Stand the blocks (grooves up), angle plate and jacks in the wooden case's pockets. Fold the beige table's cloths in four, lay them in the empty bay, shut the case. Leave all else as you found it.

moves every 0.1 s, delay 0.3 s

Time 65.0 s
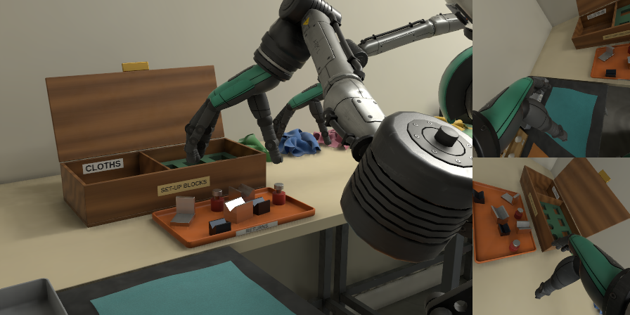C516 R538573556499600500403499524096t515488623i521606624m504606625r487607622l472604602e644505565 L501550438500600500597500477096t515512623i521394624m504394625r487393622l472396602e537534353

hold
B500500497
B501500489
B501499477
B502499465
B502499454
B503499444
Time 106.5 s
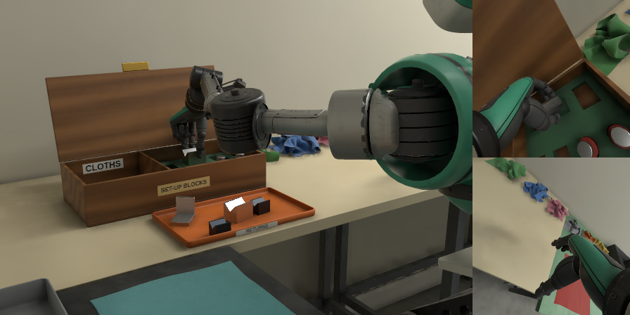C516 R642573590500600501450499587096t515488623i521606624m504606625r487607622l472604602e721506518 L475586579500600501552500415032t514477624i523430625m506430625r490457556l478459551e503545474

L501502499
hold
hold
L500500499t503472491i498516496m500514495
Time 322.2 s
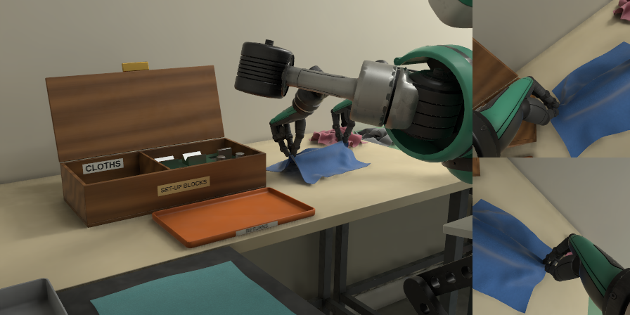C516 R577590628499600501435499576000t514538624i524548625m505550625r490543556l478542551e678554599 L536589591499600501565502424000t515466625i523454624m506453626r490457556l478458551e513526496

R496482505501503501500 L492483511502503501500
R495482507502503502500 L490484513502503502500
R494484509503504502500e493491502 L489486515503504502500
R493485510504504502500 L488487517504504502500
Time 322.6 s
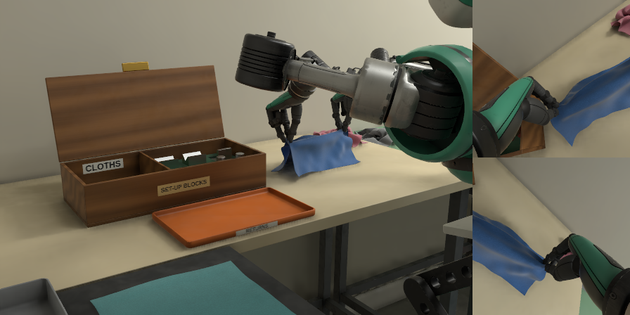C516 R577582629499600502437498578000t514538624i524548625m505550625r490543556l478542551e676551599 L534581594498600502562502421000t515466625i523454624m506453626r490457556l478458551e514523495

R492486512504505502500 L487489518504504503500e502498503
R492487512504505503500 L487489517504504503500e503498506
R493488511504504503500 L489491515503504503500e503497505
R495492508503503502500 L492493511503503502500
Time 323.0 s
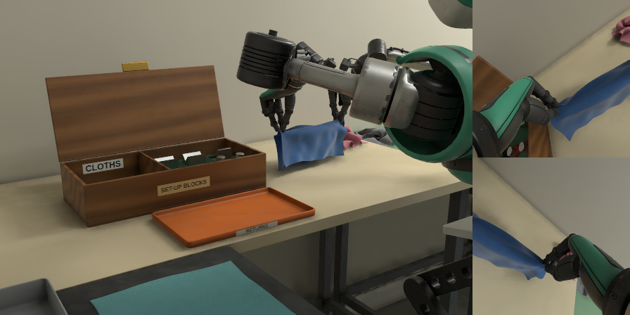C516 R574576633496600505441494581000t514538624i524548625m505550625r490543556l478542551e673548600 L529575600496600506557507418000t515466625i523454624m506453626r490457556l478458551e515522497

R496493506502503501500 L494494508
R498496504 L496497505501501500500
L498499502501501500500
hold
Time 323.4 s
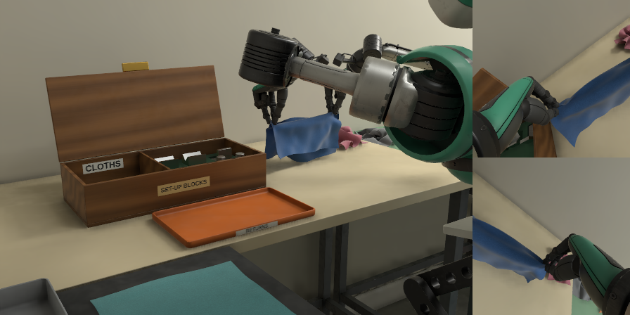C516 R571571637493599510446488584000t514538624i524548625m505550625r490543556l478542551e670547600 L525571607493599510553512416000t515466625i523454624m506453626r490457556l478458551e516521499

R500500500
hold
hold
hold
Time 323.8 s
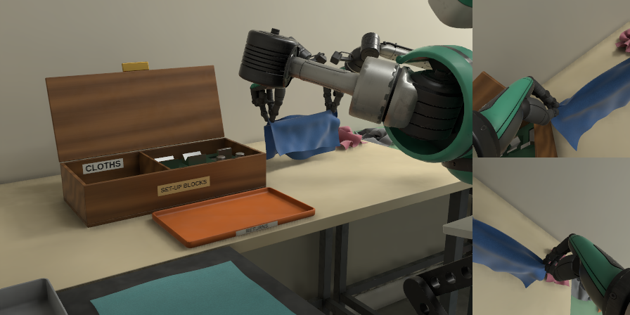C516 R570570639493599511448487584000t514538624i524548625m505550625r490543556l478542551e669546600 L524571608493599512552513415000t515466625i523454624m506453626r490457556l478458551e516521499

hold
hold
hold
hold
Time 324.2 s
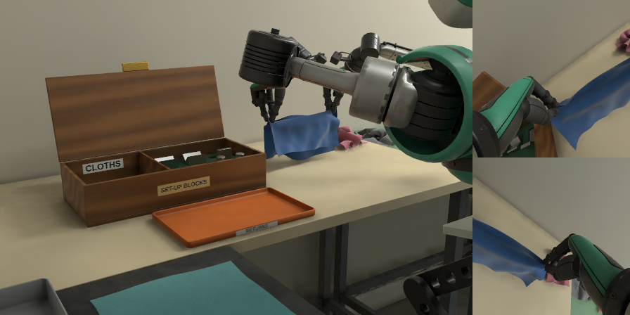C516 R570570639493599511448487584000t514538624i524548625m505550625r490543556l478542551e669546600 L524571608493599512552514416000t515466625i523454624m506453626r490457556l478458551e516521499

hold
hold
hold
hold
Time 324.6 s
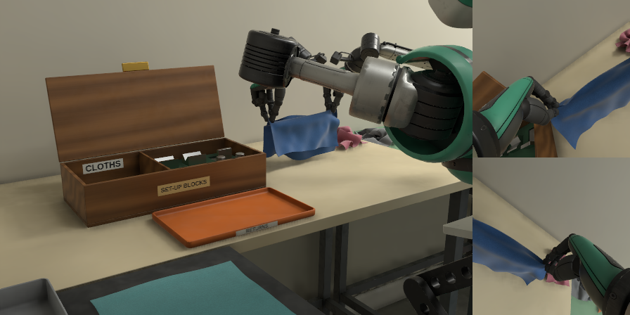C516 R570570639493599511448487584000t514538624i524548625m505550625r490543556l478542551e669546600 L524571608493599512552514416000t515466625i523454624m506453626r490457556l478458551e516521499

hold
hold
hold
hold
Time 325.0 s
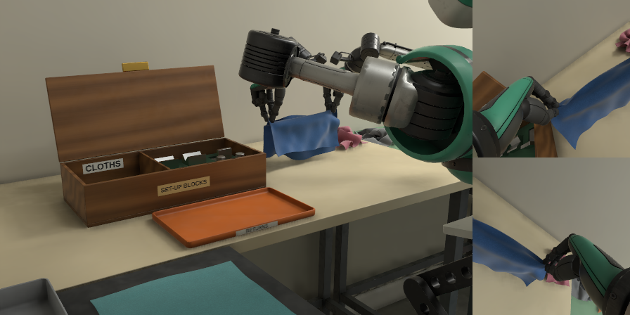C516 R570570639493599511448487584000t514538624i524548625m505550625r490543556l478542551e669546600 L524571608493599512552514416000t515466625i523454624m506453626r490457556l478458551e516521499

hold
hold
hold
hold
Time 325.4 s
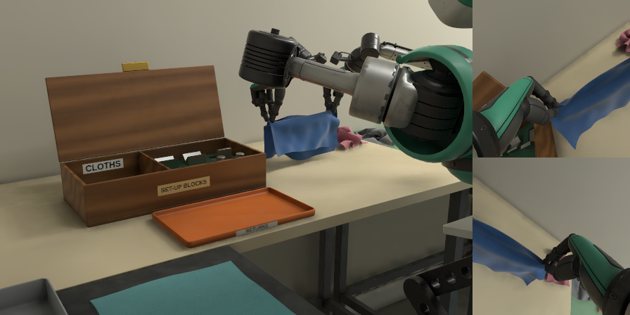C516 R570570639493599511448487584000t514538624i524548625m505550625r490543556l478542551e669546600 L524571608493599512552514416000t515466625i523454624m506453626r490457556l478458551e516521499

R502499498 L501499498499500500500
R503498495 L503499496
R506497491499500500500 L506497491499500500500
R508496487498500499500 L508496487498500499500
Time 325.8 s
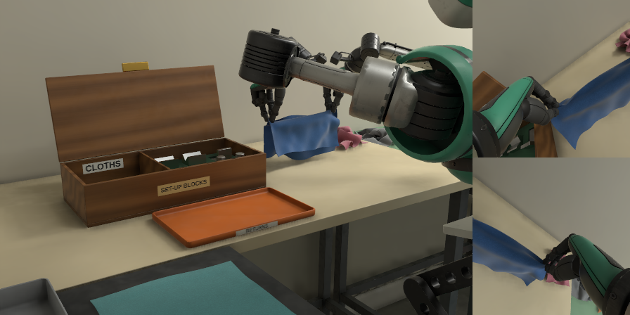C516 R570570639493599511448487584000t514538624i524548625m505550625r490543556l478542551e669546600 L524571608493599512552513416000t515466625i523454624m506453626r490457556l478458551e516521499

R511496483497500498500 L511495482497500498500
R513495479497500497500 L513495479496500498500
R514495476496500497500 L514495476496500498500
R515495476496500498500 L515495476496500497500e497494486
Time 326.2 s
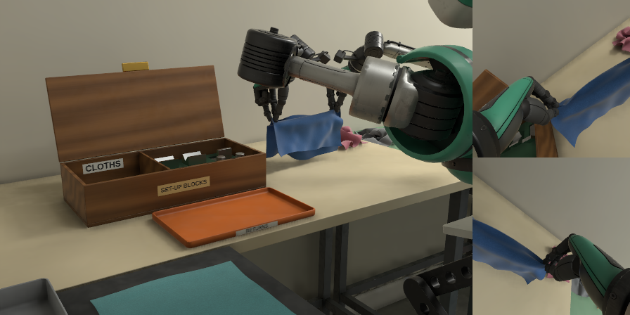C516 R573569634494599509448489585000t514538624i524548625m505550625r490543556l478542551e671546600 L526570604494599509552511415000t515466625i523454624m506453626r490457556l478458551e515521497

R515496476496500498500 L515496476496500497500e498494488
R515497476496500498500e510497500 L515497476496500498500e498495488
R515500476496500497500 L515500476496500498500i495515492e497498488
R515497477497500497500 L515498477496501498500
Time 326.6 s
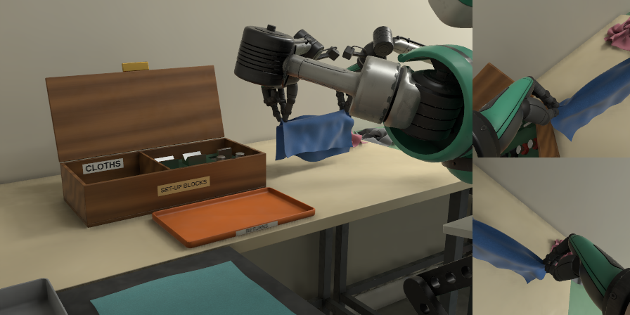C516 R578567625497600505448494585000t514538624i524548625m505550625r490543556l478542551e674546600 L532568595497600505552505415000t515466625i523454624m506453626r490457556l478458551e514520492

R515501475496500497500 L515501476496501498500
R514500476496500498500 L515500476496500498500
R513502478496500498500 L513502478496500497500
R512506482496500497500 L511506482496500497500
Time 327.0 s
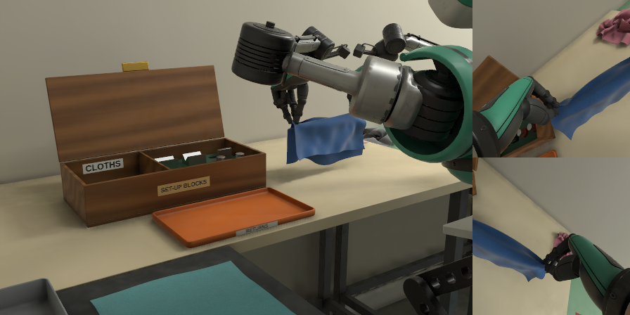C516 R585567615500600500448500585000t514538624i524548625m505550625r490543556l478542551e679545600 L538568585500600500552500415000t515466625i523454624m506453626r490457556l478458551e513518487

R507513489496499497500 L507513489496500497500
R502519497496500497500 L502520496495500498500
R497521505496500497500 L497522505496500498500
R493519512496500498500 L492519513497500498500e502502511
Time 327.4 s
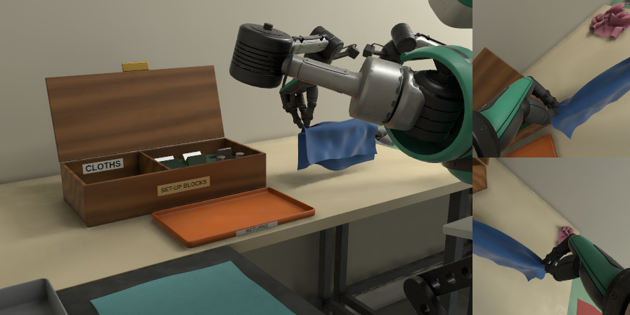C516 R590569607503600495448506585000t514538624i524548625m505550625r490543556l478542551e682546600 L543569577503600495552494415000t515466625i523454624m506453626r490457556l478458551e511519483

R489516518 L489516518498500498500
R487513521498500499500 L487513521498500499500
R487513521 L487513521498500499500
R487514521498500499500e488501501 L487513521498500499500
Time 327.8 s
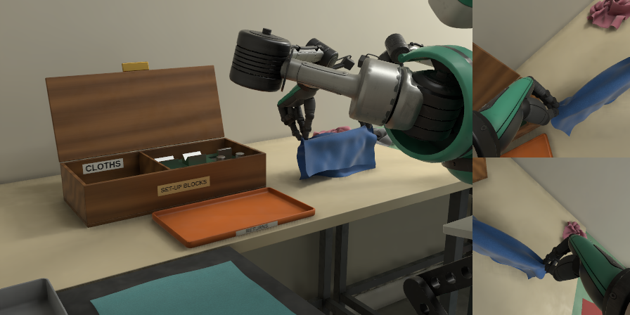C516 R588577609506599489448512584000t514539624i524548625m505550625r490543556l478542551e681549600 L542577579506599490552488415000t515466625i523454624m506453625r490457556l478458551e511521486

R487516521498500499500e488500501 L487515520498500499500
R488516520498500499500e486502500 L487516520498500499500
R488516520498500499500 L487517520498500499500
R488517519497500498500 L488518519498500498500
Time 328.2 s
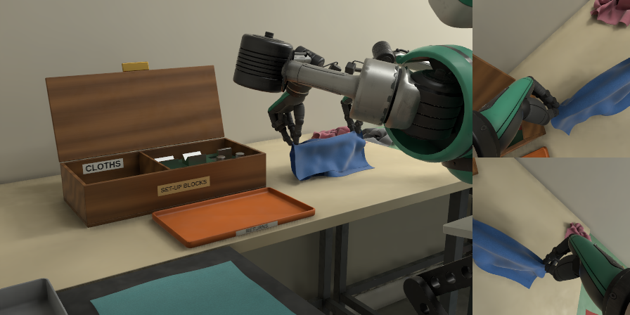C516 R583583618508599487448516584000t514539624i524548625m505550625r490543556l478542551e676550600 L537583587508599486552484416000t515466625i523454624m506453625r490457556l478458551e513523493

R489518519497500498500 L489519518497500498500
R488518519497500498500 L488518519497500498500
R489519519498500499500 L488518519497500498500
R489519518497500499500 L489518518498500499500
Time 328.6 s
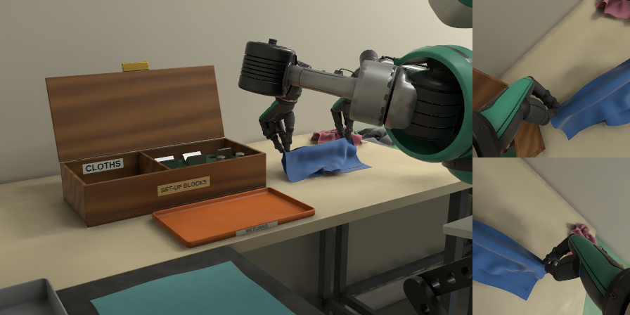C516 R578589626511598482449521583000t514539624i524548625m505550625r490543556l478542551e670551599 L532590595511598483551480417000t515466625i523454624m506453625r490457556l478458551e515526500

R491516515498500498500 L491516515498500499500
R492512512498500498500 L492513512498500499500e509506514
R495508508 L494509507
R497505505 L497505504499500500500
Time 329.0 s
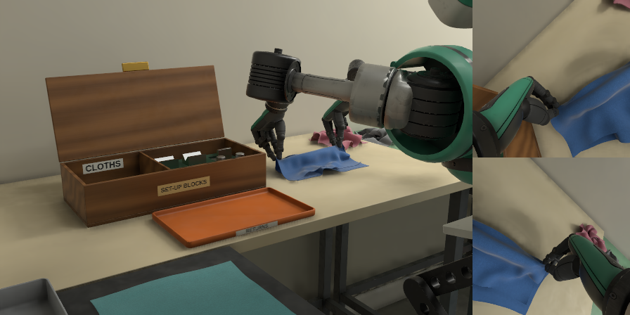C516 R574597633513597478449526582000t514539624i524548625m505550625r490543556l478542551e662553598 L528597603513597478550474417000t515466625i523454624m506453625r490457556l478458551e519531508

R499502502500500500500 L499501502
R500500501 L500500501
hold
hold
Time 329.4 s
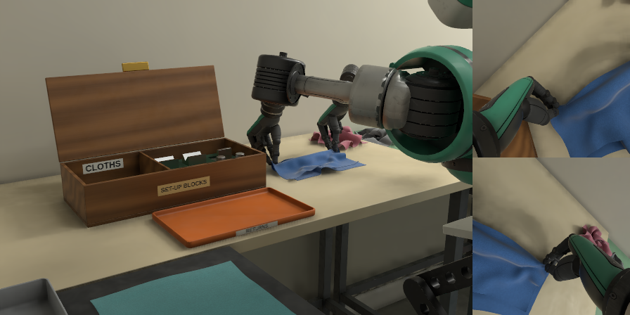C516 R572600636515596476450528582000t514539624i524548625m505550625r490543556l478542551e657554597 L526601606514596476550472418000t515466625i523454624m506453625r490457556l478458551e522533512

hold
Rt504529486i495487494m499488493r500500501 Lt504468485i496511494m498513491r500500501l500500501
Rt502513494i498500498m501500497r500500503l500499501 Lt502484494i500498500m500499497r500501502l500500503
Rt501493499i501514501m500514500r500498508l500499504 Lt500503499i502483502m500483500r500502505l501502506
Rt500485500i501519500m499519500r500499506l501498505 Lt500511500i501481501m499481500r500502508l501502507
Rt500482502i500520500m498518501r500499503 Lt499516501i500480500m499480500r500501507
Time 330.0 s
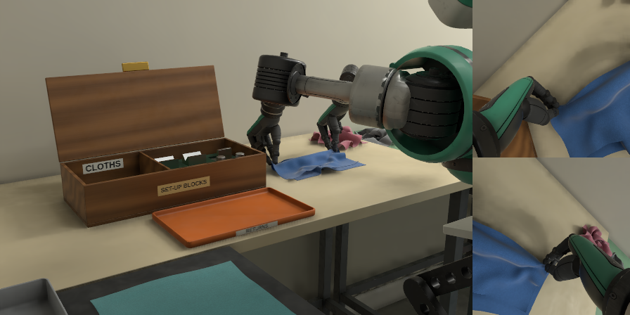C516 R572600636515596476450528582000t514539624i524548625m506550625r490543556l478542551e657554597 L526601606514596476550472418000t515466625i523454624m506453625r490457556l478458551e522534513

Rt500489502i500511500m499509501r500500502l500500502 Lt500510501i499489499m500490500l500501503
Ri500503500r500500502l500500502 Li499495500m500497500r500500502
Rm500499500
Rt500501500r500500502l500500502 Lt500499500
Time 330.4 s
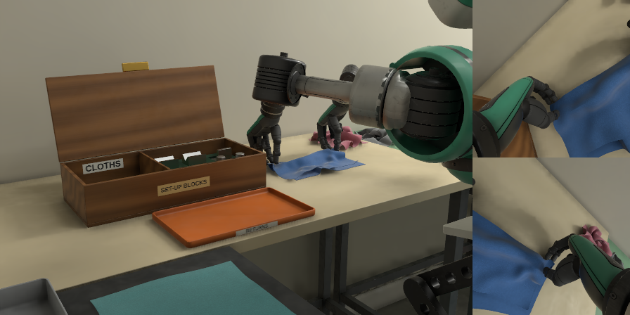C516 R572600636515596476450528582025t515527624i524567625m507568625r490541563l479540556e657554597 L525601606514596476550472418024t515473624i525435625m506433625r490460564l479460558e522534513

hold
Rr500499501
hold
Rl501499501
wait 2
R500498501 L499497501501500500500
R499496502501500501500 L498494502502500501500
R498493503502500502500 L496489505503500502500
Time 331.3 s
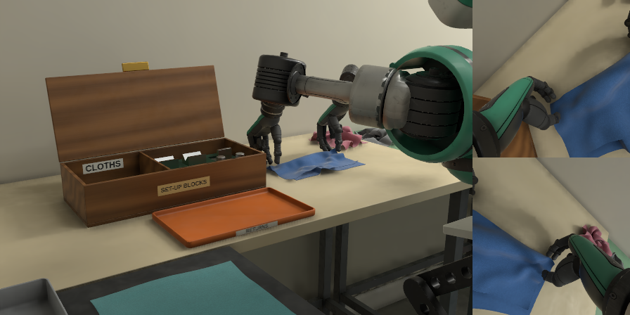C516 R572600636515596476450528582031t515524625i524570625m506570625r490540566l479539559e657554597 L526601606514596476550472418031t515476624i524430625m506430625r490460566l478461559e522533513

R497491504503500502500 L496486507504501503500
R498487506504500502500 L498482506506504503500
R499484506505499503500 L500481503506507503500
R504482504505498504500 L502481500506509503500
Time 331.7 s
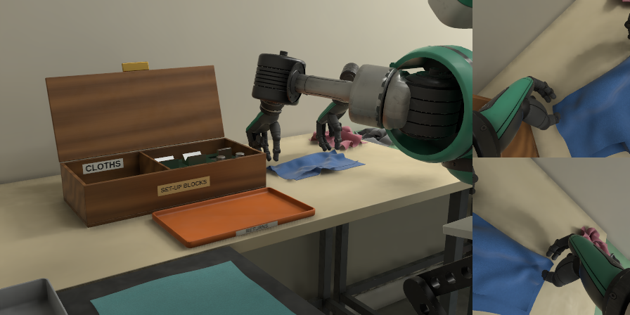C516 R571599637513597478449526582031t515524625i524570625m506570625r490540566l479539559e657553597 L524598607513597479551475417031t515476624i524430625m506430625r490460566l478461559e522533513

R507481501505497504500 L504483498506510502500
R510481499505496503500e520495504 L505483498506511502500
R511481498505496503500e520493504 L505484498505511502500
R512484499505496503500 L505486498504511502500
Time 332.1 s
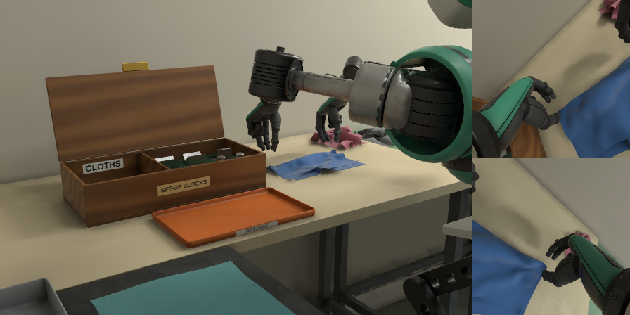C516 R571593639510598484447518583031t515524625i524570625m506570625r490540566l479539559e659552598 L524591609507599486543484411031t515476624i524430625m506430625r490460566l478461559e520531510

R514486499504496503500 L507489498503511501500t500504500i500497500m500497500
R516489499503496502500 L508493498503511501500t500509500i500492500m500491500
R517491499502496502500 L509495498502512500500t500510500i500490500m500490500e497498494
R518494499501496501500 L509498498501512500500
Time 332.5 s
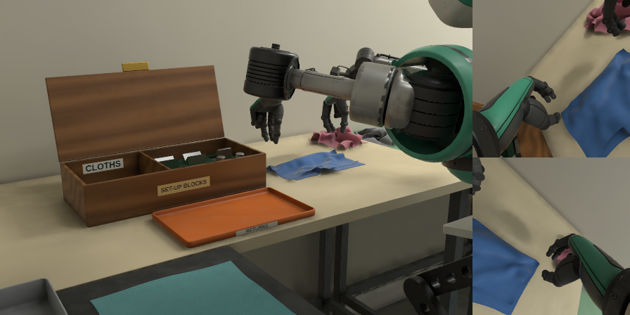C516 R576586639506600492442510581031t515524625i524570625m506570625r490540566l479539559e667550599 L526585608502600492529491405031t515476624i524430625m506430625r490460566l478461559e517529505

R520496499501496501500 L509497499501512500500t500504500
R521496499500496501500 L510497499501512500500
R522497499500496501500 L509497498501512499500
R521497499500496500500 L510498498501512499500
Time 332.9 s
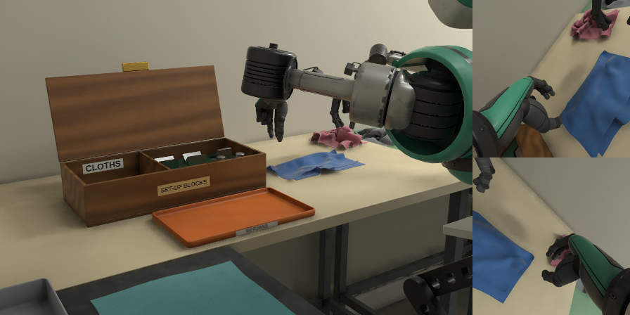C516 R582582639504600495437506577031t515524625i524570625m506570625r490540566l479539559e676550600 L530584608501600494513494401050t515485624i524420625m506420625r490460566l478461559e516529503

R521497499501495500500 L509498498502512500500
R521496500501495501500 L509498498502512500500
R522497500500496501500 L509497498501512500500
R522497499500496500500 L510498498501512500500
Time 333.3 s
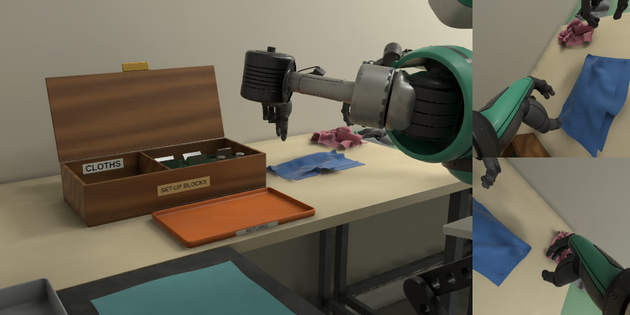C516 R591581639503600496433505574031t515524625i524570625m506570625r490540566l479539559e685550599 L534583607500600495496495400052t515487624i524420625m506420625r490460566l478461559e516530502

R521497499500496500500 L510498499501512500500
R521497499501496501500e521494494 L510498499501512499500
R521497499501496501500 L510497498501512499500
R521496499501495501500 L510497498501512500500
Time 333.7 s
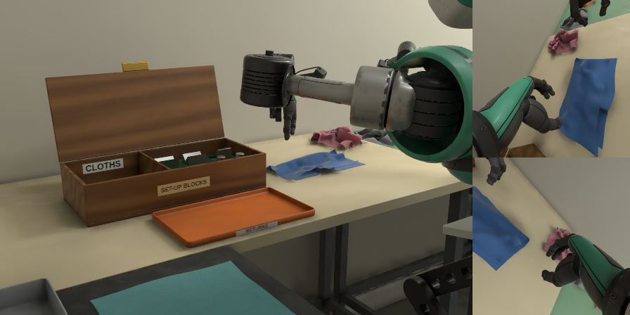C516 R600580639502600498428503569031t515524625i524570625m506570625r490540566l479539559e694550597 L537582607499600497479497402052t515487624i524420625m506420625r490460566l478461559e515532502

R521497499500495501500 L509498498501512500500
R518498500500496500500 L508498499501511500500e501500502
R514498500500498500500 L506499499501508500500
R509498500500498500500 L504499499501505500500
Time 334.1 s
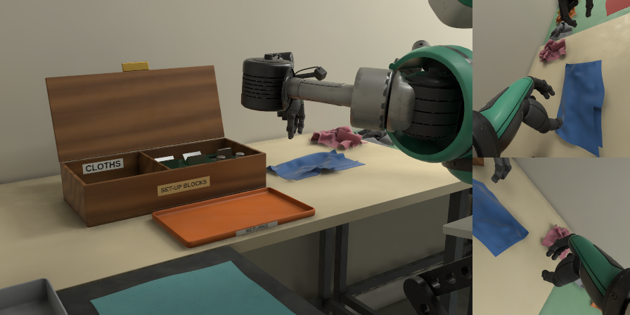C516 R608579638501600500424501565031t515524625i524570625m506570625r490540566l479539559e703548594 L541581606499600499463498407052t515487624i524420625m506420625r490460566l478461559e515533502

R506498499 L503499499500503500500
L501499499500502500500
hold
hold
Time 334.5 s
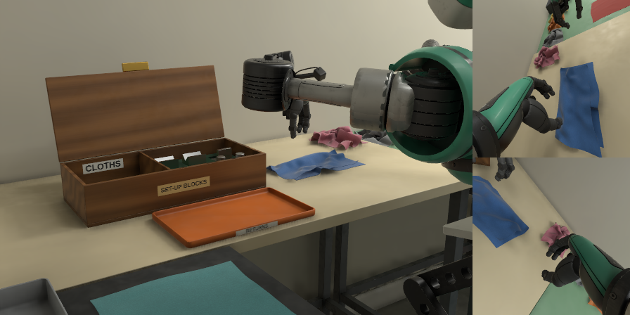C516 R613578638501600500422501562031t515524625i524570625m506570625r490540566l479539559e708548592 L544581606499600500453500412052t515487624i524420625m506420625r490460566l478461559e515534503

R500500500
hold
L501500500
L501501500500501500500
L502502501500503500500
L503503501500505500500
L505505501500507500500
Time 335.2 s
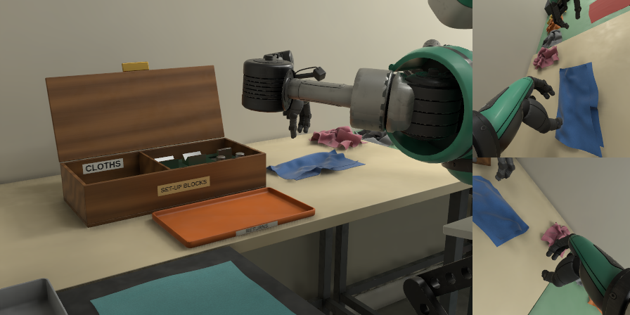C516 R613578638501600499422501562031t515524625i524570625m506570625r490540566l479539559e709548592 L544581606499600500452500412052t515487624i524420625m506420625r490460566l478461559e516534503

L506507502500508500500
L507508502500509499500
L507509502501510499500
L507509502501511500500
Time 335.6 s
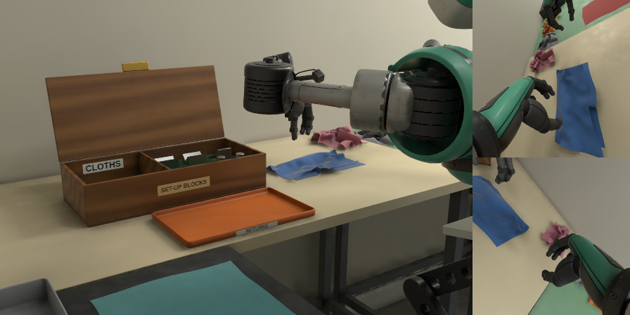C516 R613578638501600499422501562031t515524625i524570625m506570625r490540566l479539559e709548592 L545582606499600500446499416052t515487624i524420625m506420625r490460566l478461559e516535504

L507508502501511500500
L508508502500510500500
L508509502500510500500
L507509502500510500500
